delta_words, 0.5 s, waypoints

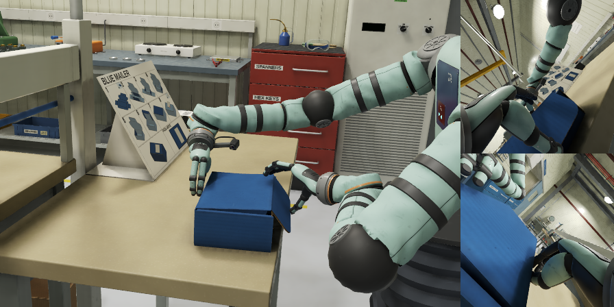R -52 394 1009, -4 91 -42, -9 -42 -90, 7, tips 13 30 104, 18 50 106, 3 49 105. L 129 384 1001, -54 70 47, 52 72 -46, 81, tips 14 8 103, 18 -89 104, 4 -89 105. Base. Camera 1255, 1 29 96, 100 -4 0

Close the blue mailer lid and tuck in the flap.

R right 0 tipaway 0 close 1t500499501i500500500m500500499 L down 6 tipaway 0t499498501i500502500m500503500 B500500500
